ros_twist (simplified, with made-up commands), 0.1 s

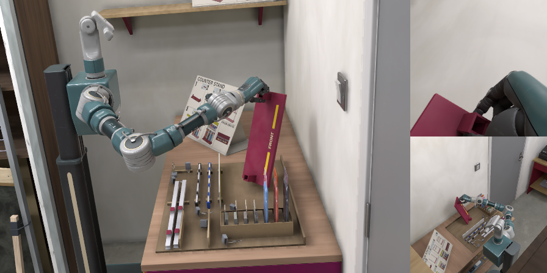R 690 -139 359, 66 53 -54, 42 34 84, 12, tips 16 24 125, 16 58 124, 6 45 62, -10 43 56, -22 42 51. Base. Camera 537 -1922 903, -4 93 -36, 100 1 -8

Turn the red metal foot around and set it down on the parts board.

twist: {linear: {x: -0.002, y: 0.023, z: 0.004}, angular: {x: -0.01, y: -0.02, z: -0.22}}
gripper: {position: 0.000}
thumb: {thumb_x: 0.000, thumb_y: 0.000, thumb_z: 0.000}
index: {index_x: 0.000, index_y: 0.000, index_z: 0.000}
middle: {middle_x: 0.000, middle_y: 0.000, middle_z: 0.000}
ring: {ring_x: 0.000, ring_y: 0.000, ring_z: 0.000}
little: {little_x: 0.000, little_y: 0.000, little_z: 0.000}
cmd_vel: {linear: {x: 0.000, y: 0.000}, angular: {z: 0.00}}
